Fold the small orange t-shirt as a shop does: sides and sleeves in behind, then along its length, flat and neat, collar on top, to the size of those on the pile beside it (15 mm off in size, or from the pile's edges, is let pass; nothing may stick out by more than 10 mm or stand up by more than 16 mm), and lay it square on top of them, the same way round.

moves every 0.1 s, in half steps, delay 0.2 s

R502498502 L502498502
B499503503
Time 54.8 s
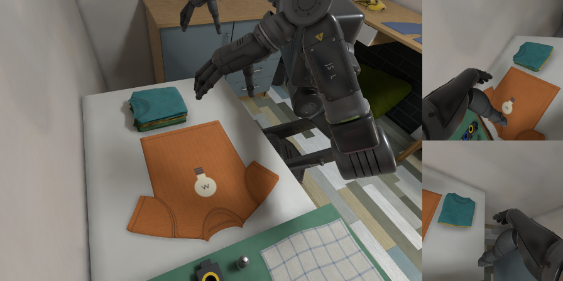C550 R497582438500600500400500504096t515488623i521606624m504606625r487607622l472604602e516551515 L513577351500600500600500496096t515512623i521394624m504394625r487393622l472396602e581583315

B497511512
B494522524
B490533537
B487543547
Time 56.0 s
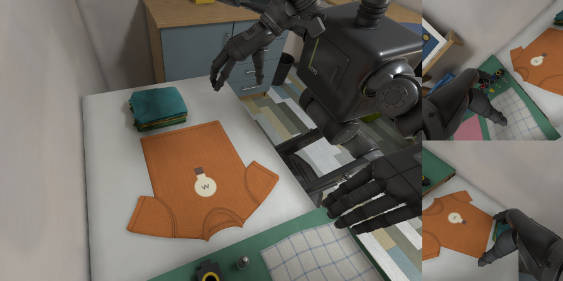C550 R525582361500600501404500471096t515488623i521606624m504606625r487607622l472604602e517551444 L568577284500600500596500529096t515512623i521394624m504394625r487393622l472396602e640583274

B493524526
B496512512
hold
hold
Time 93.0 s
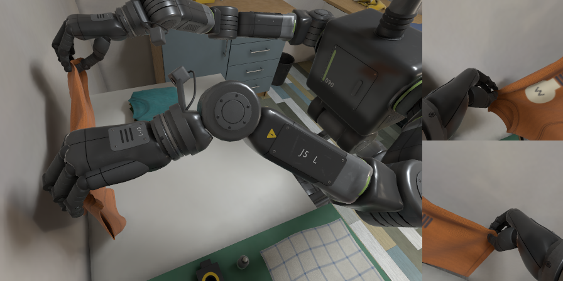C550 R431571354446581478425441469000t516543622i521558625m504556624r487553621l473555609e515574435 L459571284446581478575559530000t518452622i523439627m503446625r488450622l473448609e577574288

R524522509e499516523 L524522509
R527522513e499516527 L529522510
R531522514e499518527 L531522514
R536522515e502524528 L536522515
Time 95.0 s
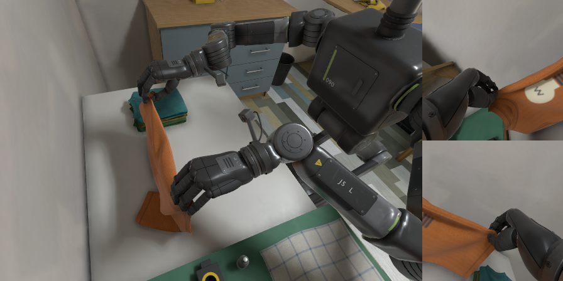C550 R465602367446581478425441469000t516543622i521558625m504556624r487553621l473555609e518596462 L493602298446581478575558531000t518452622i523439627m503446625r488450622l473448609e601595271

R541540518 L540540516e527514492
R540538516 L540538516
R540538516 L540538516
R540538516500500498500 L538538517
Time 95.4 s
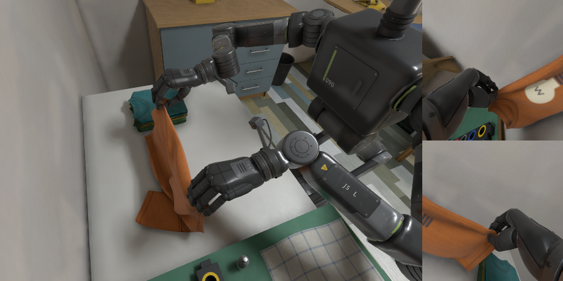C550 R472610370446582478425442469000t516543622i521558625m504556624r487553621l473555609e521600466 L501610300446582478576558531000t518452622i523439627m503446625r488450622l473448609e606599270

R538538517 L538538517500500498500
R538538517 L538538517
R538536517 L538536517
R538538515502500500500e511514514 L536536517502500500500
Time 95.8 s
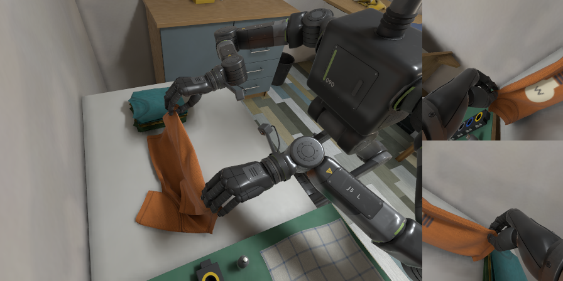C550 R480618373447582478424443469000t516543622i521558625m504556624r487553621l473555609e523605470 L508618303447582478576557531000t518452622i523439627m503446625r488450622l473448609e611603269

R536536515 L536536515
R534534515 L536536515
R534534515 L536534515500500498500
R535532513 L534532515e518510500
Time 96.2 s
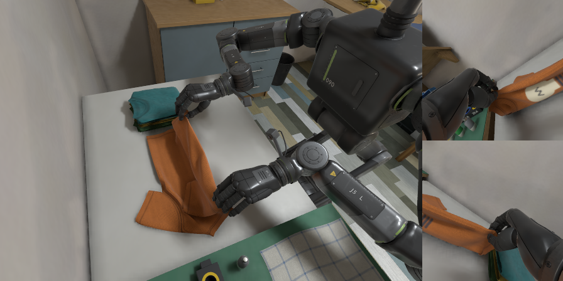C550 R487625376447582479424443469000t516543622i521558625m504556624r487553621l473555609e526608473 L516625306447582479576557531000t518452622i523439627m503446625r488450622l473448609e616607269

R533532514502500498500 L533532514e518508498
R533530514 L533530514
R531528514 L531528514
R533528514 L530526514
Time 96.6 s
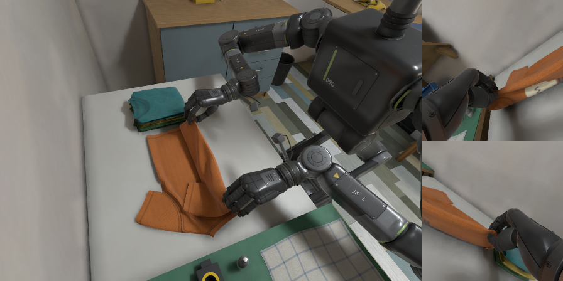C550 R494632379448583479424444469000t516543622i521558625m504556624r487553621l473555609e529612476 L522632309448583479576556531000t518452622i523439627m503446625r488450622l473448609e620609269

R531526514 L529524512500500498500
R529522512e510508510 L529522512
R527520513500500498500 L529522512
R527518511 L529520512
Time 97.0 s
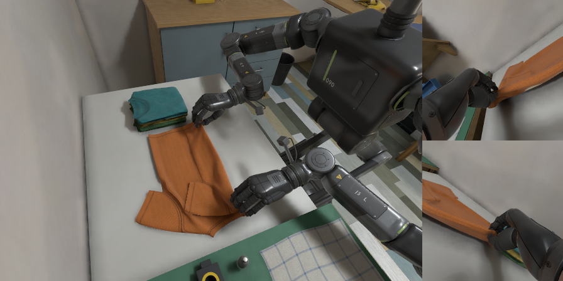C550 R500638381448583479423444469000t516543622i521558625m504556624r487553621l473555609e532615478 L528638312448583479577556531000t518452622i523439627m503446625r488450622l473448609e624612269

R527520511 L527518513502500498500
R527516511502500500500 L525514511
R525514511 L525514511
R522512510502500498500 L524512509
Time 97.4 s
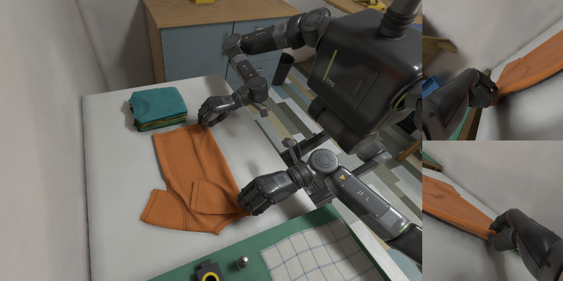C550 R505642383449583479423445469000t516543622i521558625m504556624r487553621l473555609e534617480 L533642314449584479577555531000t518452622i523439627m503446625r488450622l473448609e627614270

R520510508500500498500 L520512508
R513506505 L513506505
hold
hold
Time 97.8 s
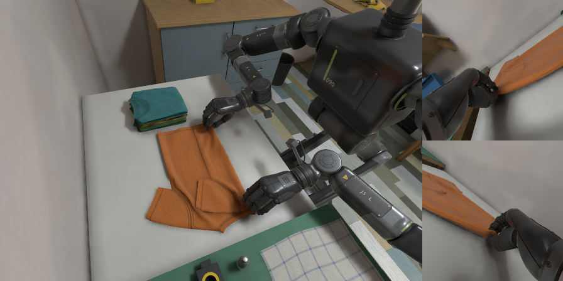C550 R509645385450584480422446468000t516543622i521558625m504556624r487553621l473555609e536619481 L538645316449584480578555531000t518452622i523439627m503445625r488450622l473448609e630616270

hold
hold
L500498500
L500500500
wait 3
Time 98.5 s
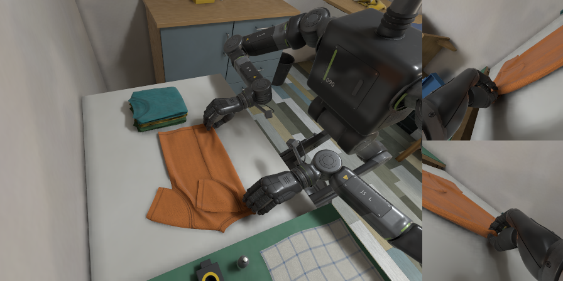C550 R509645385450584480422446468000t516543622i521558625m504556624r487553621l473555609e536619481 L538645315449584479578555531000t518452622i523439627m503445625r488450622l473448609e630616270

R502498502
R505498503 L502498502500500498500
R507498505502500498500 L507498503502500498500
R511500504 L511498504502500498500
R513500505501500496500 L513498505502500498500e499494496
R516500507501500496500e498496500 L516500507501500496500e499494496
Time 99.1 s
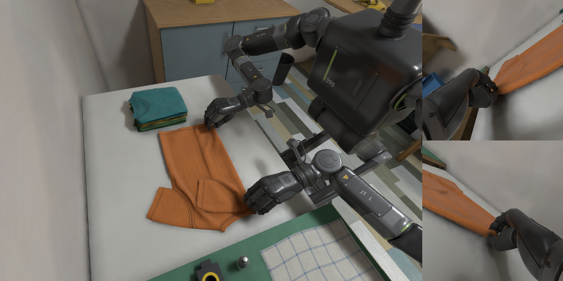C550 R510645386450585480422447468000t516543622i521558625m504556624r487553621l473555609e537619481 L538645316450584480578554532000t518452622i523439627m503445625r488450622l473448609e630616270

R516498509501500496500 L518498507501500496500
R518498509503500495500 L520500508503500493500
R520500508503500495500 L520500508503500493500
R518500509503500495500 L518500509
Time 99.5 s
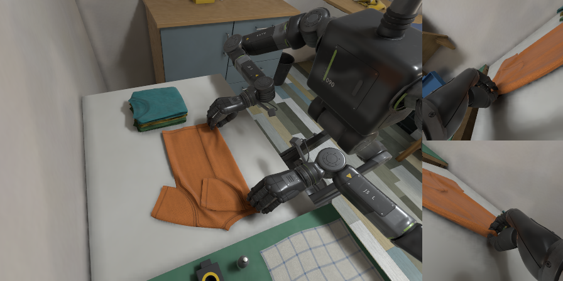C550 R513645387453586481420449468000t516543622i521558625m504556624r487553621l473555609e536619482 L542645317453586481580551532000t518452622i523439627m503445625r488450622l473448609e631615270

R518500507501500496500 L518500507501500496500
R516500507501500496500 L516500507503500495500
R513498505501500496500 L513500505503500495500
R511500506501500496500 L511498506501500496500
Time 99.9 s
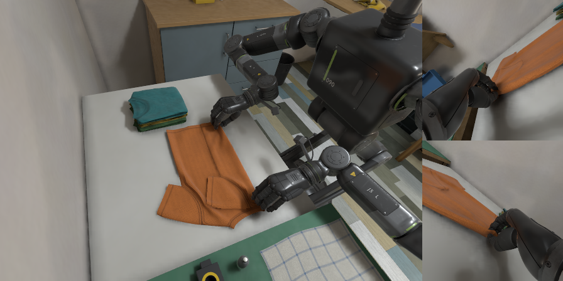C550 R517646388456588482419452467000t516543622i521558625m504556624r487553621l473555609e537619482 L545646318456588482581548533000t518452622i523439627m503445625r488450622l473448609e632615269

R509500504 L509498504
R507500503502500498500 L507498503
hold
hold
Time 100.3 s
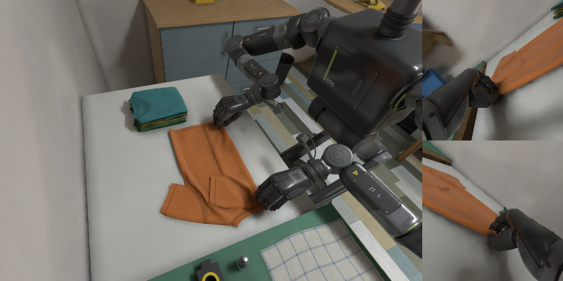C550 R519646389458589482418454467000t516543622i521558625m504556624r487553621l473555609e537620482 L547646319458589483583546533000t518452622i523439627m503445625r488450622l473448609e632615269

R500498502
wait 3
R502498500502500498500t500508498i500493498m500498500r500501500l500501500 L500498502502500498500t499493497i498513496m501503499r500499500l500499500
R502496500501500496500t499500500i500497499m500501500r500504500l500504500 L500496502503500495500t498500500i498510497m501501500r500497500l500496500
R500494500503500493500t499490502i500504500m500506501r500509500l500506500 L500494502503500493500t497513502i498500498m500493500r500493500l500493500
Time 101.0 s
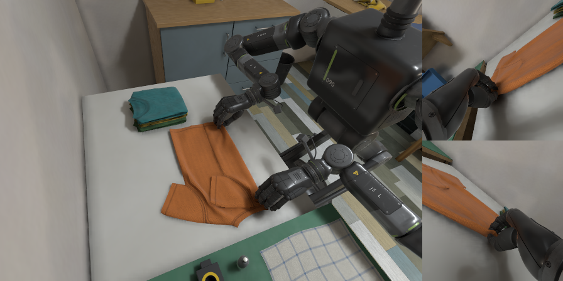C550 R519646389458589483417455466000t516543622i521558625m504556624r487553621l473555609e537620482 L547646319458589483583545533000t518452622i523439627m503445625r488450622l473448609e632615269

R500494502503500493500t499490502i500502500m500504501r500507500l500506500 L502496500503500493500t497511502i498504498m500497500
R500496502503500493500t499485502i500509501m500508501r500509500l500507500 L500496500503500493500t498515501i499496499m500492500r500490500l500491500
R502496502503500493500t500494501i500503500m500503500r500503500 L500494500503500493500t499506500i500498500m500498500r500495500l500495500
R502496500503500493500t500492500i500507500m500507500r500507500l500508500 L500494502503500493500t500508500i500493500m500493500r500492500l500492500
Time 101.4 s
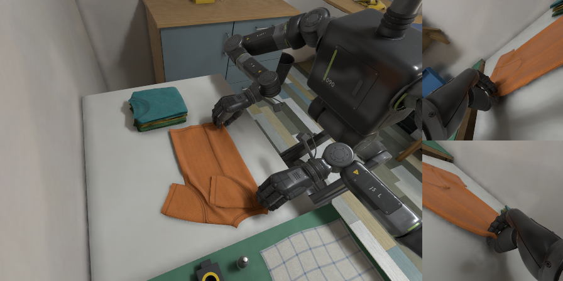C550 R519645389462591485415459465011t515534624i521560625m504561625r487561621l473562609e537619482 L548646319462591485585541534007t515463624i521442625m504441625r488443622l473441609e631614269

R502494500503500493500t500499500i500501500m500502500r500502500l500504500 L502496502503500493500t500502500i500497500m500498500r500497500l500496500
R500496500503500493500t500494500i500506500m500506500r500507500l500507500 L502496502503500493500t500507500i500493500m500493500r500492500l500492500
R500496502503500493500t500498500i500502500m500502500r500502500l500503500 L502494502503500493500t500503500i500497500m500497500r500497500l500497500
R500496502503500493500t500494500i500507500m500506500r500506500l500506500 L500494502503500493500t500507500i500493500m500493500r500493500l500493500
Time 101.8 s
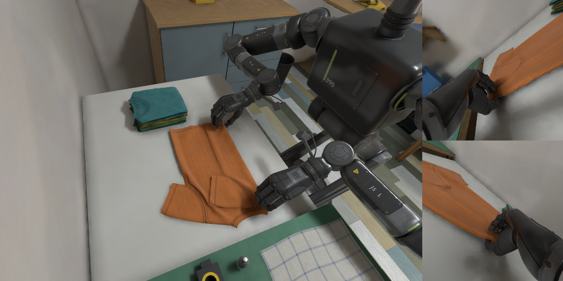C550 R520645389467593486414464465025t515527624i521567625m504567625r487567621l472569609e536618481 L548645319466593486586536535021t515471624i521436625m504435625r488435622l473433609e630613269

R502494502503500493500t500498500i500502500m500502500r500502500l500502500 L500496502503500493500t500502500i500497500m500498500r500498500l500498500
R502494500503500493500t500493500i500506500m500506500r500506500l500506500e491490496 L500496500503500493500t500507500i500493500m500493500r500493500l500493500
R502494500503500493500t500495500 L502494500503500493500t500506500i500494500m500494500r500494500l500494500
R500490500504500491500 L502488500504500491500
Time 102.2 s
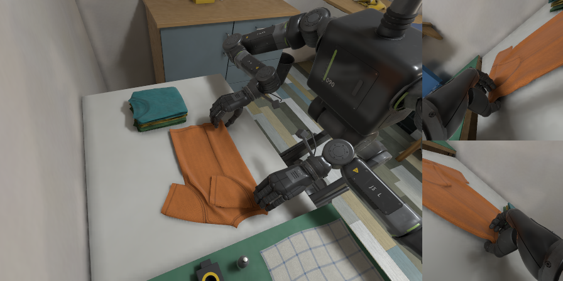C550 R520645390471595488412469464035t515522624i521572625m504572625r487572622l472574609e535617480 L548645320471595488588531536032t515477624i521429625m504429625r488429622l472427609e629612268

R500482502505500487500 L502482502505500487500
R500474502507500482500 L500474502507500482500
R502470502507500482500 L500470502507500482500e472474494
R500466500507500484500 L500466500507500482500
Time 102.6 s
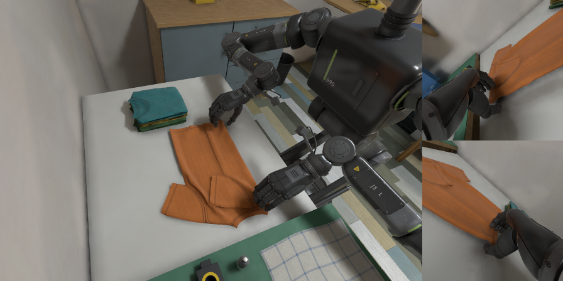C550 R520642390478597491410477463044t515518624i521576625m504576625r487576622l472579610e533615479 L549642320478597491590524537044t515482624i521424625m504424625r488423622l472421609e627610268

R500462500507500484500 L500464500507500484500
R498462498505500487500 L498462498505500487500
R495460497506500489500 L496460499506500489500
R491460498504500489500 L491458498504500489500
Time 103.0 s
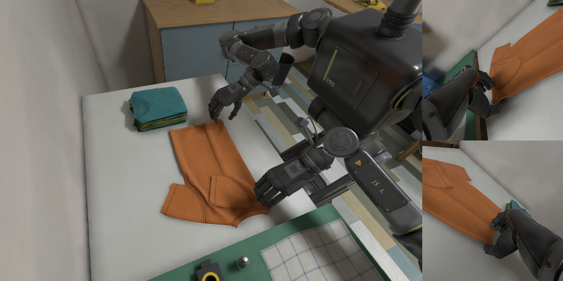C550 R520636390490599496408489462044t515517624i521576625m504576625r487577622l472579609e529612476 L549636320490599496592511537044t515482624i521423625m504423625r488423622l472421609e622606267

R491460498504500489500 L491460496504500491500
R489462496502500491500 L489462496503500493500
R489464494503500495500e482474483 L489464494503500493500
R487466495503500495500e483470487 L487466495
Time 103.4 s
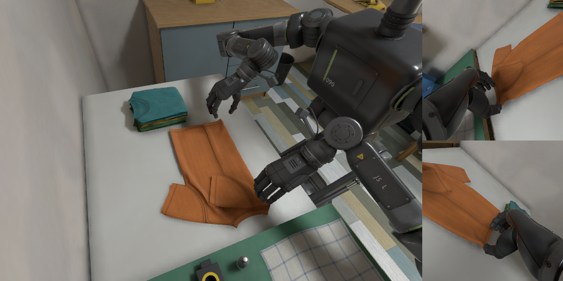C550 R519629389497600498408497462044t515517624i521576625m504576625r487577622l472579609e526608473 L547629319496600499593504538044t515482624i521423625m504423625r488423622l472421609e617602267

R487470495e484468491 L487470495501500496500
R487474497e489472496 L487474497
R489478496e491474498 L489478496
Re496484499 L494484499
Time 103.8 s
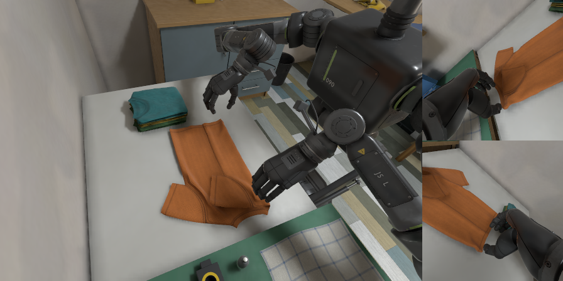C550 R516623388500600500407500462044t515517624i521576625m504576625r487577622l472579609e523602470 L544623318500600500593500537044t515482624i521423625m504423625r488423622l472421609e613599267

hold
R502498502
hold
L502498500
R500500500t500497500i500503500m500503500r500503500l500503500 L502502500t500506500i500494500m500494500r500494500l500494500
R498504500 L500506498t500510500i500490500m500490500r500490500l500490500
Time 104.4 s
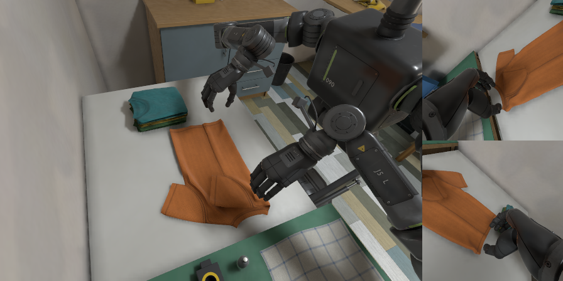C550 R515621387500600500407500462044t515517624i521576625m504576625r487577622l472579609e521599470 L543621318500600500593500538044t515482624i521423625m504423625r488423622l472421609e611598267

R496512499 L495512497
R491520498502500498500 L491518496500498500500
R489528496 L487528495
R486536493 L482536491502498498500
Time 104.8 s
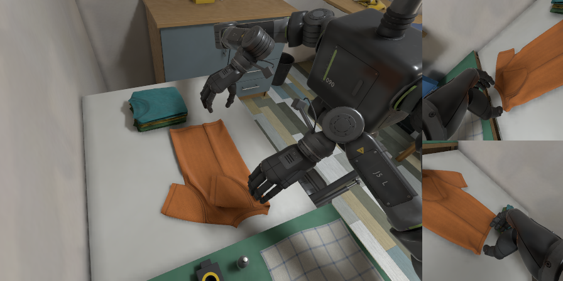C550 R514622387500600500407500462049t514515624i521579625m503579625r487579622l472581610e522600470 L543622317500600500593500538061t514490624i521415625m504415625r487414622l472412609e612598267

R484542493500500498500 L481540490
R482544493 L479542488502498498500
R482544493502502498500 L479542488
R484542493502500498500 L481542490500498498500e501512504
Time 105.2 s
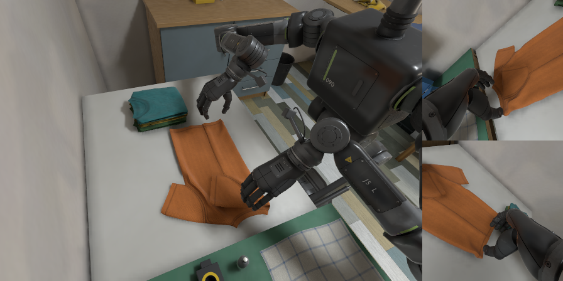C550 R511629386502600501408502462049t514515624i521579625m503579625r487579622l472581610e523603470 L539629315502600501592498539063t514492624i521414625m504414625r487413622l472411609e613601268

R486538493 L484538491e501510504
R487532495500500498500 L484532491500496500500e499510504
R489524496 L489524494
R493518497 L493516497
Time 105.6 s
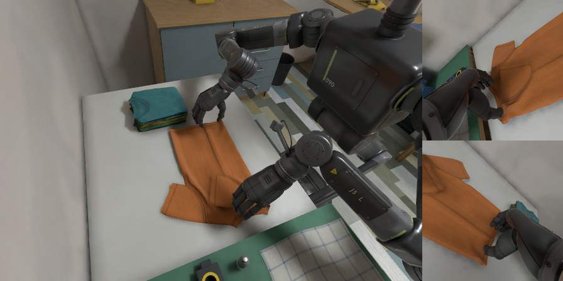C550 R508638384504600502408504462049t514515624i521579625m503579625r487579622l472581610e524606471 L535638313503600501592497540064t514492624i521414625m504414625r487413622l472411609e613604269

R498508498 L496510499500500500500
R500504500 L500506500
R500504500500500500500 L500506500
R500508502 L502508502
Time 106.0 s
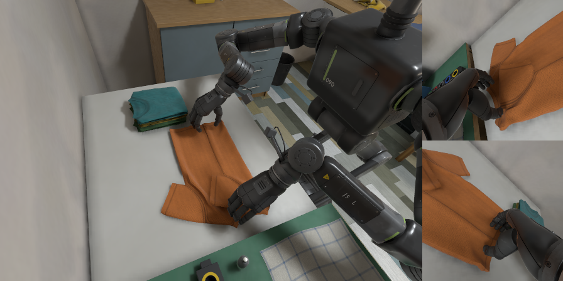C550 R506642384504600502407505462049t514515624i521579625m503579625r487579622l472581610e525608470 L533642312503600501591496541064t514492624i521414625m504414625r487413622l472411609e613606269

R502512502 L502510502
R502514502 L502512502
R502514502 L500514500
R502512502 L500514500
